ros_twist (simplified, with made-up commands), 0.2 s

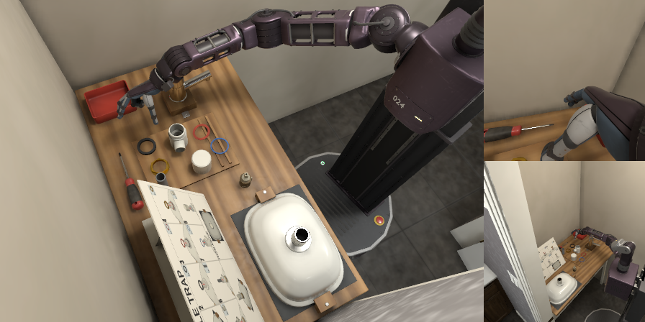R 629 -477 155, 46 35 -82, 67 -74 5, 81, tips 13 -11 103, 20 89 104, 6 90 105, -8 34 56, -18 32 50. Camera 791 102 1021, -32 -31 -90, -77 63 6

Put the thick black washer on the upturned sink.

twist: {linear: {x: 0.003, y: -0.004, z: 0.002}, angular: {x: 0.00, y: 0.00, z: 0.00}}
gripper: {position: 0.081}
thumb: {thumb_x: 0.000, thumb_y: 0.000, thumb_z: 0.000}
index: {index_x: 0.000, index_y: 0.000, index_z: 0.000}
middle: {middle_x: 0.000, middle_y: 0.000, middle_z: 0.000}
ring: {ring_x: 0.000, ring_y: 0.000, ring_z: 0.000}
little: {little_x: 0.000, little_y: 0.000, little_z: 0.000}
